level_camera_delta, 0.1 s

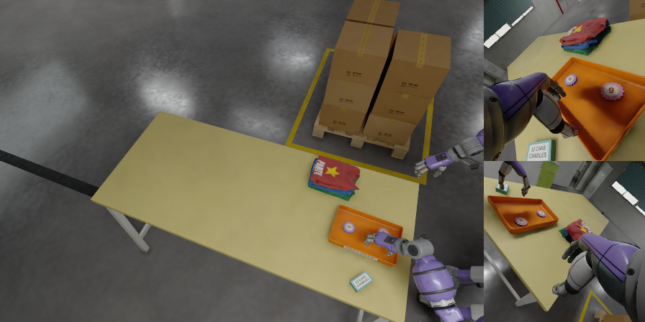R 805 1259 818, 0 100 0, -100 0 4, 59, tips 15 10 125, 21 84 125, 4 84 126, -13 84 122. L 528 1337 506, 0 100 0, 71 0 -70, 69, tips 15 -5 125, 21 -89 126, 4 -89 125, -13 -90 122. Base. Camera 1432, -4 80 60, 100 5 0

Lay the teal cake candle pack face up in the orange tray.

R500500500500500500501t500501500i500500500r500499500 L480501472500507500501t500500500i500500500m500500500r500500500 B500500500
